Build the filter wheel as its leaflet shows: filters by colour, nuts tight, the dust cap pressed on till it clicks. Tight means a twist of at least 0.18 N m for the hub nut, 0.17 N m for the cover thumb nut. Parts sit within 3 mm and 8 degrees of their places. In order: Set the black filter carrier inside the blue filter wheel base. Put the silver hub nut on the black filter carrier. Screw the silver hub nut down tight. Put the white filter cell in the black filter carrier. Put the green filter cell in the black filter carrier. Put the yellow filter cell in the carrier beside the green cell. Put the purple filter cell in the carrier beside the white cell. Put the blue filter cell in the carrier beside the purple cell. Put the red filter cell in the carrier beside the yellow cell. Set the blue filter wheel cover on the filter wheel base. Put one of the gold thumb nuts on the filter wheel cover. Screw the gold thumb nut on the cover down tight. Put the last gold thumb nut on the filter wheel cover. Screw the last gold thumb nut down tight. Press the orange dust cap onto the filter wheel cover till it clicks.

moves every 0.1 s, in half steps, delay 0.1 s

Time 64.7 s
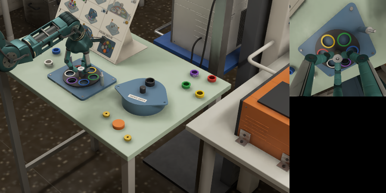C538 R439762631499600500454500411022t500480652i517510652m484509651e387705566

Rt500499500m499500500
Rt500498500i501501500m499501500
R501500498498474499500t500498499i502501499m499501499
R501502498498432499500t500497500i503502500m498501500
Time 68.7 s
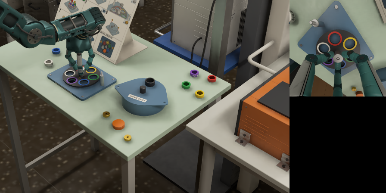C538 R439762631500600500590500456023t500481652i518510653m484510652e407692580

R501500498498592499500t500518491i479487487m520488487
R501498498498612499500i480488488m519489488
R501498498501616498500t500516492i481488489m518489489
R501498498501618498500
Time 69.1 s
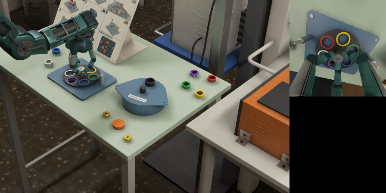C538 R439762631499600499539499408021t500481652i517510652m484509652e397701571

R501498498501618498500i481488489
R499498497501616498500i481488489m518489489
R499498497501606498500t500512494i486491492m514492492
R501498498501566498500t500504498i495497498m505497498
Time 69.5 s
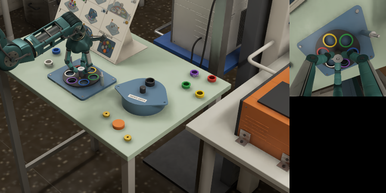C538 R439762631499600499460499408021t500481652i517510652m484509652e388705567

R499498497501526498500t500499500i501500500m499500500
Rt500499500i501501500
R501500498501494498500t500499500i501501500m499501500
R501500498500458500500t500499500i502501500m498501500
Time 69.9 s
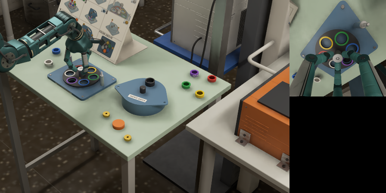C538 R439762631500600500452500412026t500479653i519511652m482510652e387705566

R501500498500420500500t500495500i505503500m495503500
R500500500500396500500t500494499m495503500
R502500501500388500500t500494499
R504498501500384500500t500498500
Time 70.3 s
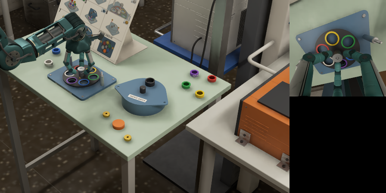C538 R438762631500600499516499401037t500472652i523513652m477513652e393703569

R502498501502384501500t500501500i498499500m502499500
R502500501501384503500t500508500i493496500m506497500
R502500501499386502500t500509500m504498500
R501498503499422502500t500505498i493496497m507496497
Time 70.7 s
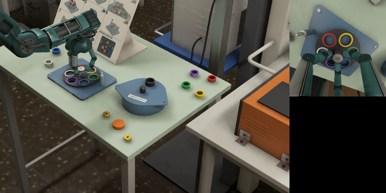C538 R439762631500600500584500446028t500478652i519511653m481511653e405694578

R499498502499466502500t500512494i484491491m517490491
Rt500519490i476486484m525486484
Rt500514494i481489490m519489490
R498496499i481489490
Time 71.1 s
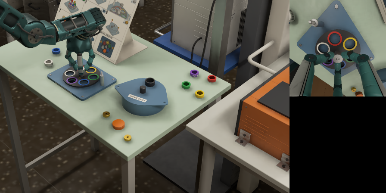C538 R439762631499600500591501459021t500481651i517510651m484509651e407691580

hold
R498498499500518500500t500514493i480488488m519489489
R500498500501560498500t500517491i477487485m522487486
R498498499501598498500t500519490i475485483m525486483
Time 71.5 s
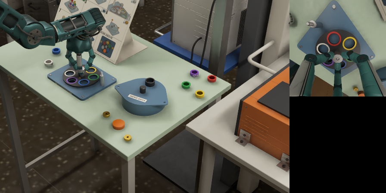C538 R439762631500600500582500443021t500481651i516509651m484509651e405694578

R499498497500614500500t500515493i481488488m520488488
R499498497500616500500t500514493
R498498499500616500500t500517491i478487486m521487486
R498498499501614498500t500520490i476485484m524486484
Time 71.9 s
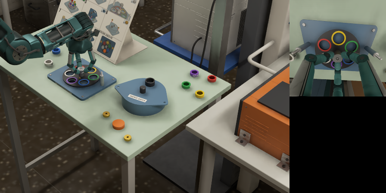C538 R439762631499600499515499401021t500480651i516509651m484509651e394703569

R498498499501612498500t500520489i474484482m525485483
R500498500501600498500t500515493i481488489m518489489
R502500501501560498500t500505498i494497498m505497498
Rt500500499i501500500m499501500
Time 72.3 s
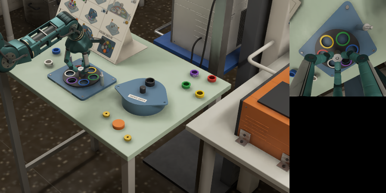C538 R439761631500600500452500412022t500479651i517510652m484509651e387705566

Rt500499500i501501500m499501500
R500502500500492500500t500499500i501501500m499501500
R500502500500460500500t500498500i502501500m499501500
R500502500498428499500t500496500i503502500m497502500
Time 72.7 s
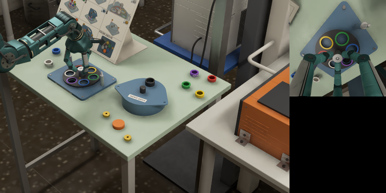C538 R439762631500600500461500408027t500477652i519511652m482510652e387705566

R500500500500412500500
R502498501502408501500t500502501i497499500m502499501
R502500501499406502500t500509501
R502500501500416500500
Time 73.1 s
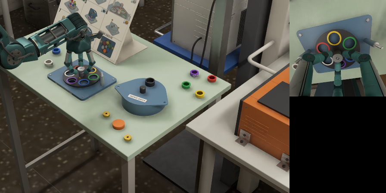C538 R439762631500600499525499403027t500478652i519511652m482511653e394702569

R502498501502448501500t500502500i499499500m504497500
Rt500507496i489494495m512493494
Rt500515491i479488488m522488487
R501500498500508500500t500513493i483490490m517490489
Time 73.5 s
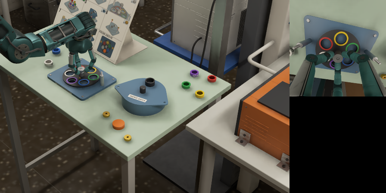C538 R439762631500600500546500411023t500480652i518510652m484509652e398700571

R500500500500534500500t500511494i484491491m515491491
R500498500498558499500t500512494i483491491m516491491
R500498500500570500500t500514493i482490490m518490490
R500498500500566500500t500515493i482489489m518490489
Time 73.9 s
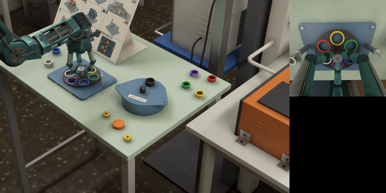C538 R439762631500600500514500401022t500480652i517510651m484509652e393703569

R500498500500542500500t500516492i480489488m520489487
Rt500519491i477487486m523487485
Rt500521489i475485483m525486483
Rt500522488i473485482m526485482
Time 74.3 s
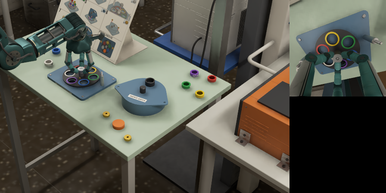C538 R439762631499600500496500400021t500480652i517510651m485509651e391704567

hold
hold
R500498500500516500500
R500498500500528500500
R502498501501524498500
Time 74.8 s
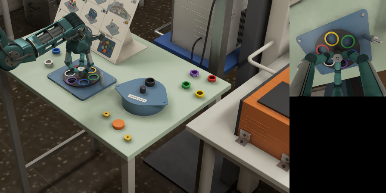C538 R438762631499600500487500401021t500480652i517510651m486508651e390704567

Rm524486484
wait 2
Rt500512495i486491492m513493493
Rt500499500i499500500m501500500
Ri501500500m499500500
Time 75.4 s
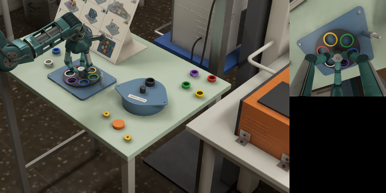C538 R438762631500600500483500402022t500480652i517510652m485509651e389705567

R503500499500494500500t500498500i501501500m499500500
R500502500499464502500t500498500i501501500m500500499
R500502500499430502500t500502500i497498499m504498499
R502500501500412500500t500510497i488493495m512493495
